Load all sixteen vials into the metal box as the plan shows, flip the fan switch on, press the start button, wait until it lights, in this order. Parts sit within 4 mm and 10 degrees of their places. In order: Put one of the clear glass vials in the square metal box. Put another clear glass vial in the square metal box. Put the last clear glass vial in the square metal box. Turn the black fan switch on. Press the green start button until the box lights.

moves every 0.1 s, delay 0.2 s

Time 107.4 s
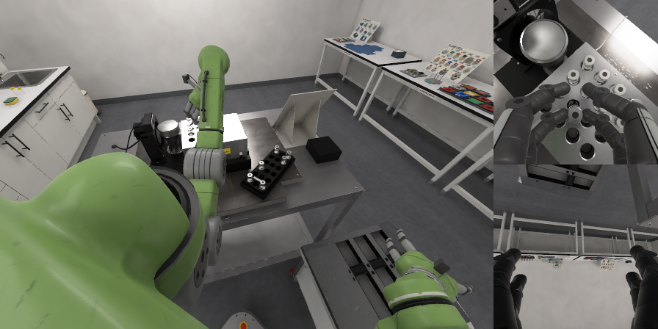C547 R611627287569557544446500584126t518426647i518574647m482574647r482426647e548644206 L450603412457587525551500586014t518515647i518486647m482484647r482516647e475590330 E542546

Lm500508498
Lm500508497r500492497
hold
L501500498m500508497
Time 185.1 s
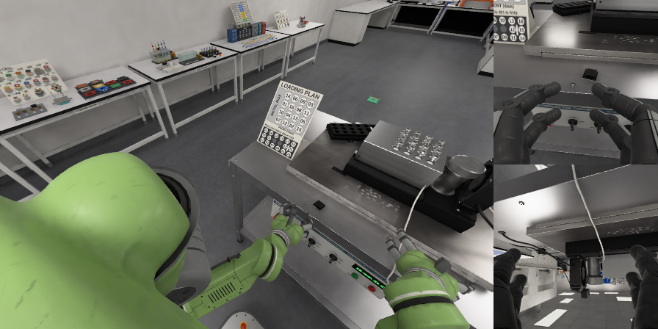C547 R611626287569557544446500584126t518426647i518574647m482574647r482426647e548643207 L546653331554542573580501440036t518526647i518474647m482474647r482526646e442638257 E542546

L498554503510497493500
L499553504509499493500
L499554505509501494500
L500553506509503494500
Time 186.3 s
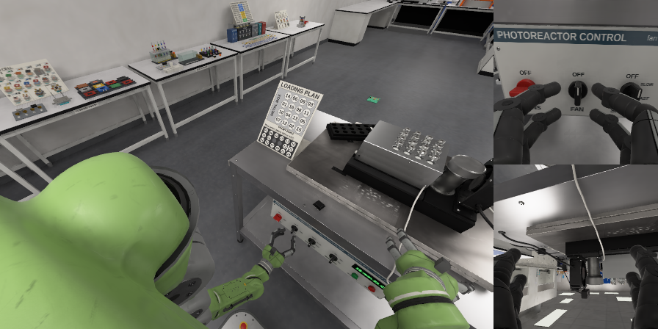C547 R611626287569557544446500584126t518426647i518574647m482574647r482426647e547643207 L547711339566500576576500434036t518526647i518474647m482474647r482526646e465651265 E542546

hold
hold
hold
L504499503t500497500i500503500m500503500r500497500
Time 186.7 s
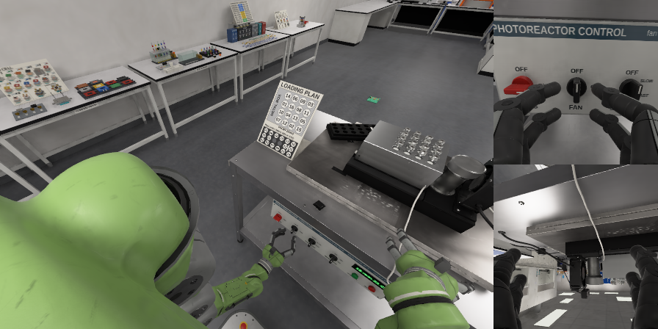C547 R611626287569557544446500584126t518426647i518574647m482574647r482426647e548643207 L548712339567500574574500433036t518526647i518474647m482474647r482526646e467651266 E542546

L508499508t500495500i500505500m500505500r500495500
L511499512i500505500
L511500512t500495500i500505500m500505500r500495500
L510500509t500495500i500505500m500505500r500495500
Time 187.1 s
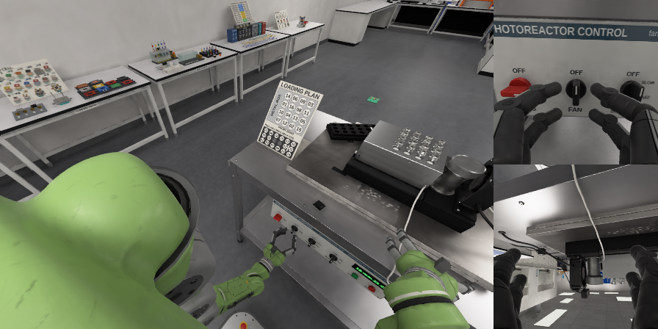C547 R611626287569557544446500584126t518426647i518574647m482574647r482426647e548643207 L549712341567500574574500433031t518524647i518476647m482476646r482524646e469651267 E542546

L506500506t500495500i500505500m500505500r500495500
L503499503t500495500i500505500m500505500r500495500
L501500501t500495500i500505500m500505500r500495500
Lt500495500i500505500m500505500r500495500
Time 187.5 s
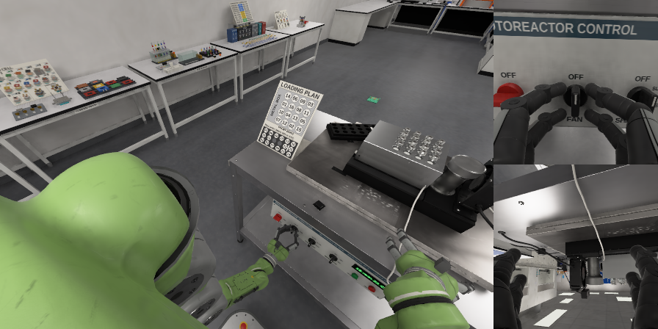C547 R611626287569557544446500584126t518426647i518574647m482574647r482426647e547643207 L553712345567500574574500433019t518517646i518482647m482482647r482518647e473651270 E542546

L500499500501500501500t500495500i500505500m500505500r500495500
L499499500506500506500t500499500i500502500m500502500r500498500
L499499500512500513500t500495498i500508497m500507497r500493497
L499499499522500524500t500489495i500517492m500515493r500484493
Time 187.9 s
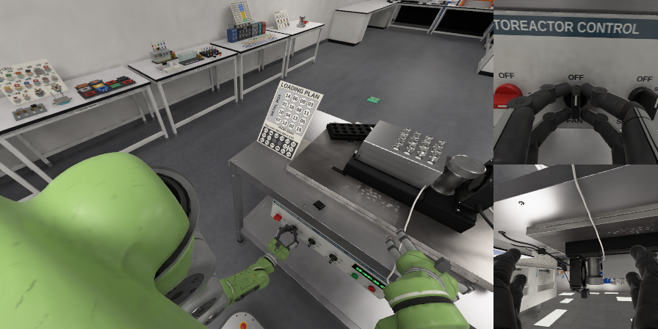C547 R611626287569557544446500584126t518426647i518574647m482574647r482426647e548643207 L554712345567500574574500433008t518512647i518487647m482487647r482513647e474651271 E542546

L499499499532500534500t500486493i500522489m500520490r500478489
L499499499536500540500r500480490
L500499499537500541500t500488494i500520490
L500499499537500541500m500516492
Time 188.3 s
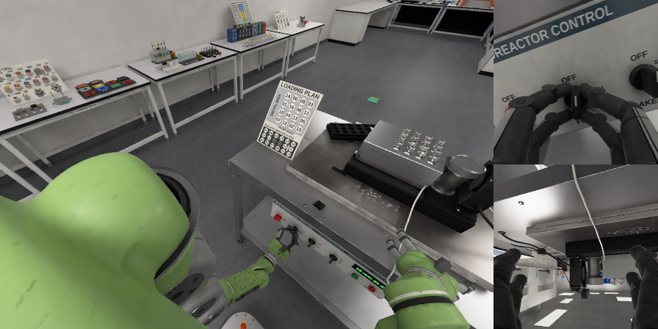C547 R611626287569557544446500584126t518426647i518574647m482574647r482426647e548643207 L554712345567500574567543440005t518510646i518489646m482490646r482512646e474651271 E542546

L500500499537500541500
L500500499537500540500
L499500499534500537500
L499500499521500524500
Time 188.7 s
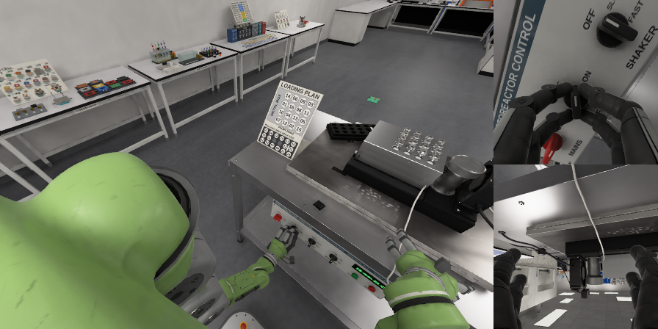C547 R611626287569557544446500584126t518426647i518574647m482574647r482426647e548643207 L554712346567500575524595479005t519509646i518488646m482492645r482512646e474651271 E542546

hold
hold
hold
hold
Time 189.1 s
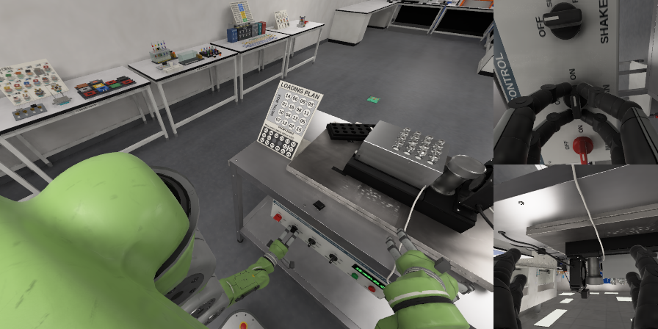C547 R611626287569557544446500584126t518426647i518574647m482574647r482426647e548643207 L554712346567500574489599511004t519508645i518488646m482492644r482512646e474651271 E542546

hold
hold
Lt499490495m500513494
hold
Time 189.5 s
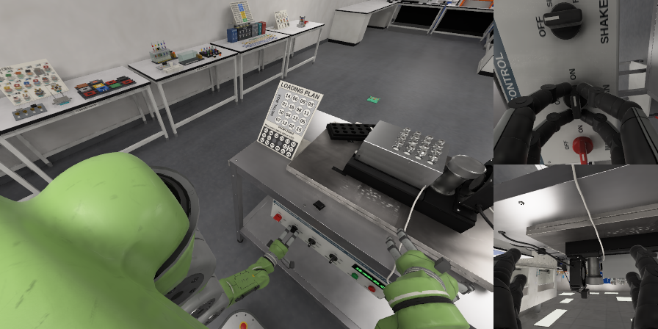C547 R611626287569557544446500584126t518426647i518574647m482574647r482426647e548643207 L554712346567500574489599510004t519508645i518488646m482492644r482512646e474651271 E542546

hold
hold
hold
hold
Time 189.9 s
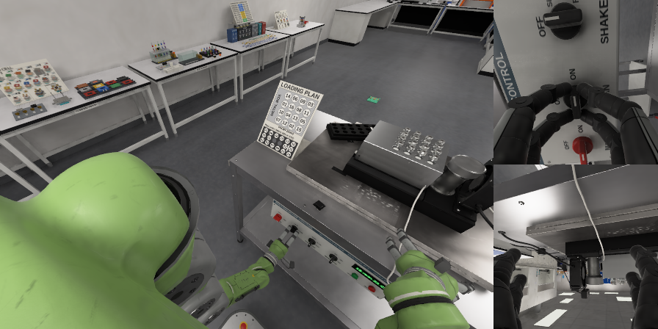C547 R611626287569557544446500584126t518426647i518574647m482574647r482426647e548643207 L554712346567500574489599510004t519508645i518488646m482492645r482512646e474651271 E542546

L499500498t499492496i500518491m500511495r500482492
Lt500497498i500508497m500505498r500492497
Lt500501500i500499500m500499500r500501500
L498500497m500499500
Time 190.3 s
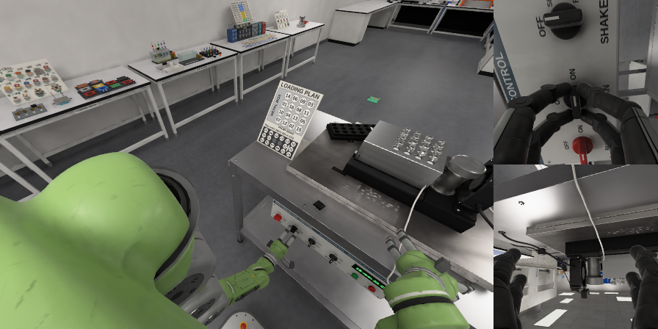C547 R611626287569557544446500584126t518426647i518574647m482574647r482426647e548643207 L554712346567500574489599510005t519508645i518488646m482492645r482512646e474651271 E542546

L496499495t500502500i500499500m500498500r500502500
L494499492t500503500i500499499m500498499r500502499
L491499485t500505501i500497500m500496500r500504500
L491500477t500507501i500495500m500494501r500505500
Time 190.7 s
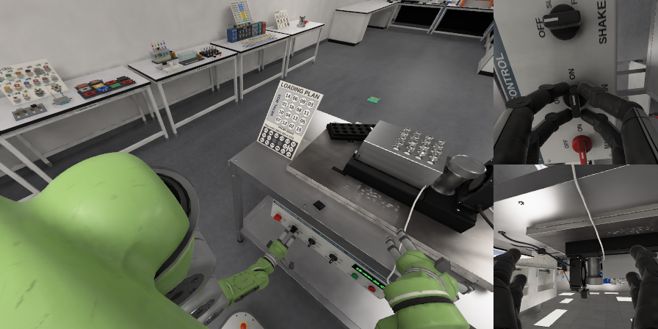C547 R611626287569557544446500584126t518426647i518574647m482574647r482426647e548643207 L553712345567500574488599510009t519509645i518485647m482490645r482514646e473651270 E542546

L500501468499502501500t500506501i500496500m500494502
L512502462497504501500t500505501i500498500m500495502
L522502459495506502500
L528502458494507502500m500498500
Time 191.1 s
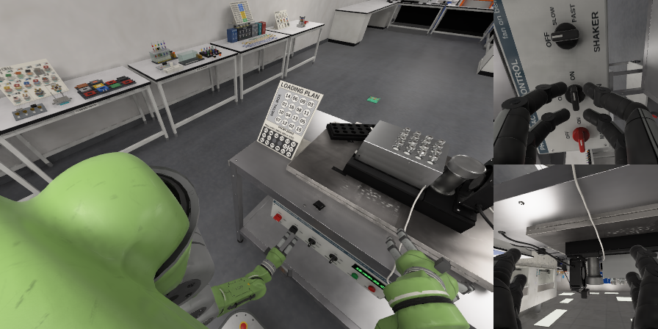C547 R611626287569557544446500584126t518426647i518574647m482574647r482426647e548643207 L551713336567501574488599510019t519516646i518481647m482485646r482518646e468651267 E542546

L532503458494508503500
L534503459494508503500
L535503461493508503500
L536504462493508503500
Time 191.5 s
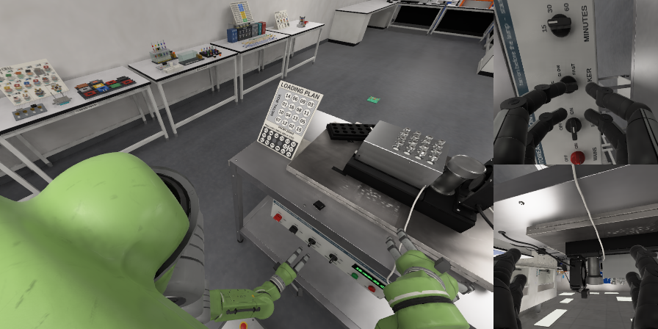C547 R611626287569557544446500584126t518426647i518574647m482574647r482426647e548643207 L562714318573509567485599503022t519519647i518481647m482482646r482519646e466651269 E542546

L538504463493508503500
L540503465493508503500
L540503467493508503500
L540503469493508503500
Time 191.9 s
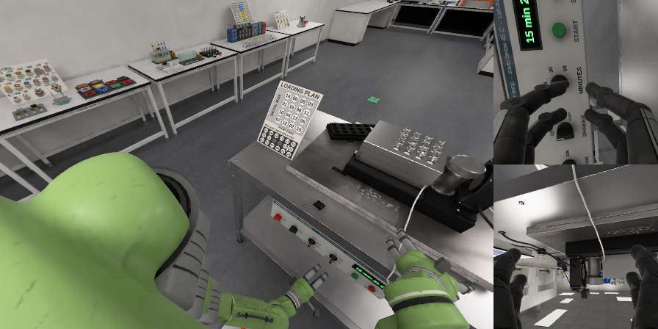C547 R611626287569557544446500584126t518426647i518574647m482574647r482426647e548643207 L577716302579518558481598495022t519519647i518481647m482481646r482519646e473651270 E542546

L538503475494507502500
L535502483496505502500
L528502496
L521501506
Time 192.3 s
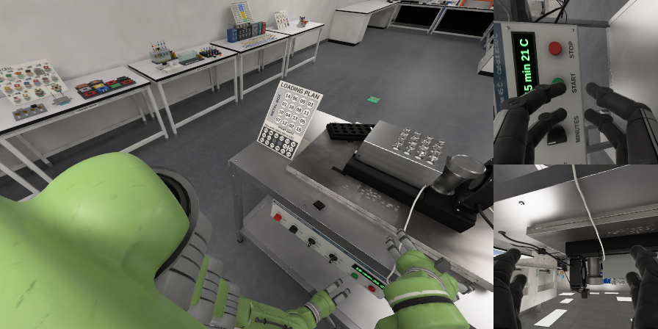C547 R611626287569557544446500584126t518426647i518574647m482574647r482426647e547643207 L594718289584526547477597489022t519519647i518481647m482481646r482519646e485650268 E542546

L513500510
L509499509
L506500508
L505499507
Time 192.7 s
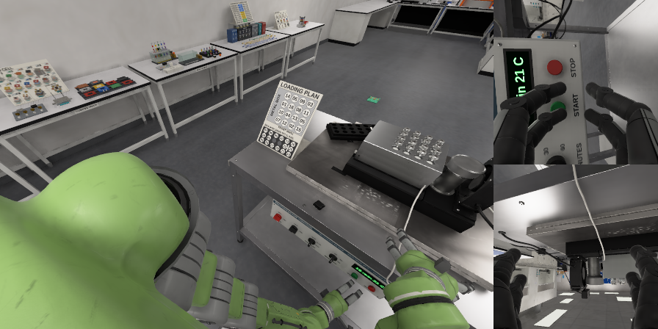C547 R611626287569557544446500584126t518426647i518574647m482574647r482426647e547643207 L604719290585527545476596488022t519519647i518481647m482481646r482519646e496648267 E542546

L504499506
L504499505
Lm500499501
L500500501
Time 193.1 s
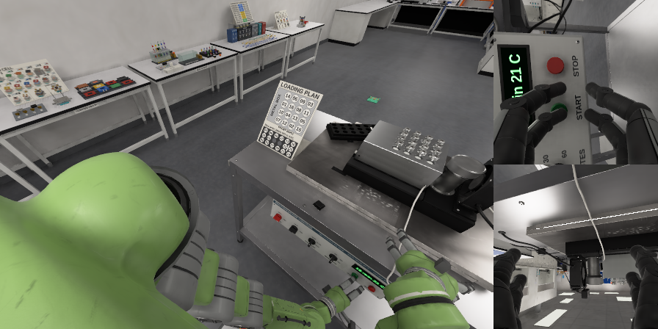C547 R611626287569557544446500584126t518426647i518574647m482574647r482426647e547643207 L606719293585528545475596488022t519519647i518481647m482482646r482519646e499647268 E542546

L496500496m500496502
L492500492m500496502
L493499493m500496502
Lm500499500
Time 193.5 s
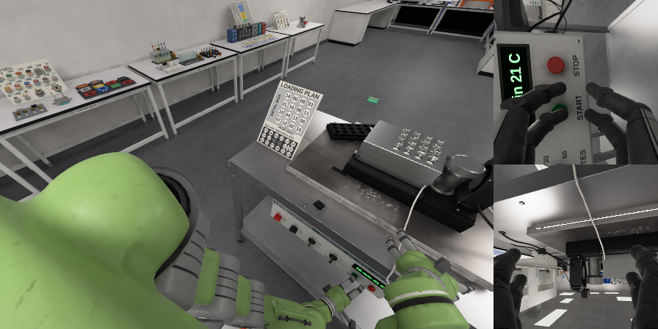C546 R611626287569557544446500584126t518426647i518574647m482574647r482426647e547643207 L606719293585527545475596488022t519519647i518481647m482483646r482519646e499647268 E542546

Lm500501499
hold
hold
hold
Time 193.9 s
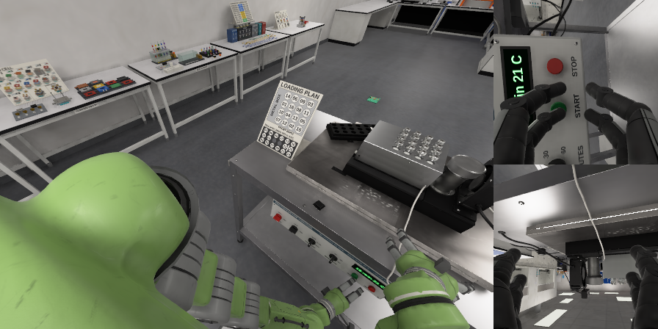C547 R611626287569557544446500584126t518426647i518574647m482574647r482426647e547643207 L605719291585528545475596488022t519519647i518481647m482480647r482519646e497647267 E542546

hold
hold
hold
hold
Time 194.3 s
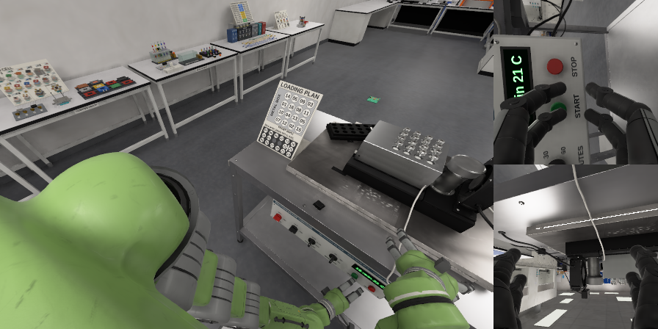C547 R611626287569557544446500584126t518426647i518574647m482574647r482426647e547643207 L605719291585528545475596488022t519519647i518481647m482481646r482519646e497647268 E542546

hold
hold
hold
hold
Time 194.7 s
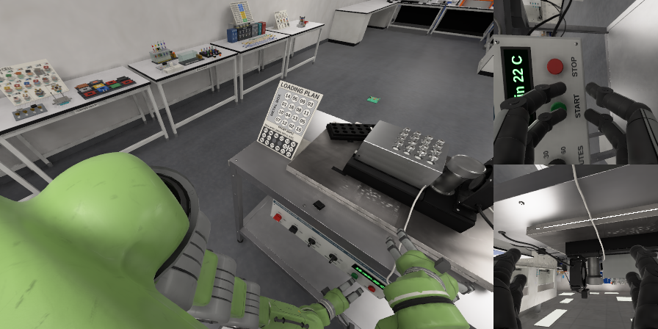C547 R611626287569557544446500584126t518426647i518574647m482574647r482426647e547643207 L605719291585528545475596488022t519519647i518481647m482481646r482519646e497647268 E542546

hold
hold
hold
L496500495t499505500i500496500m500496500r500504500
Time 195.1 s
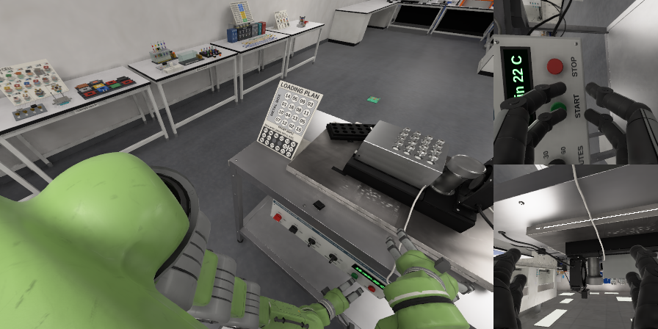C547 R611626287569557544446500584126t518426647i518574647m482574647r482426647e547643207 L605719291585528545475596488022t519519647i518481647m482481646r482519646e497647268 E542546

L491500490t499510500i500490500m500490500r500510500
L483499483t500515500i500485500m500485500r500515500
L477499477t500512500i500487500m500487500r500513500
L476499475
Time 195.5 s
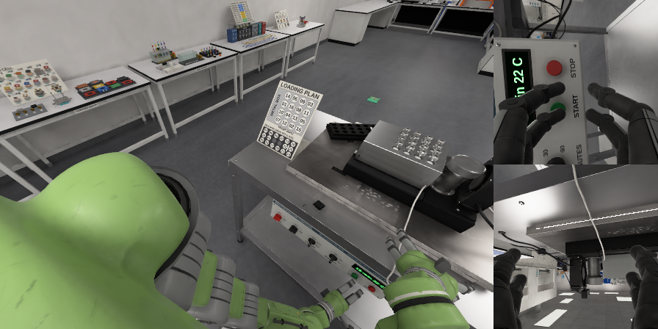C547 R611626287569557544446500584126t518426647i518574647m482574647r482426647e547643207 L603719289585528545475596488030t518523647i518478647m482478646r482522646e495648267 E542546

L478499476m500496500
L484499483
L490500490
L496500495
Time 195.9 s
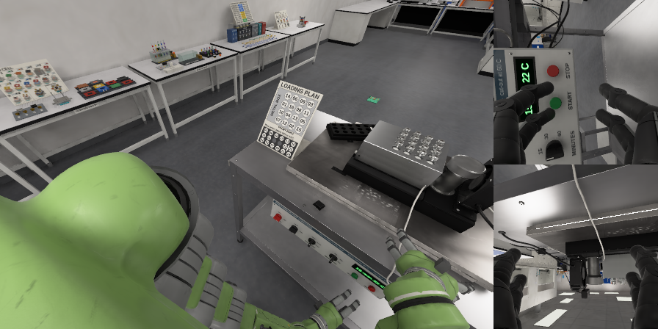C547 R611626287569557544446500584126t518426647i518574647m482574647r482426647e548643207 L594719279585528545475596487054t518535647i518465647m482465646r482535646e486650266 E542546

hold
hold
L499499500
hold
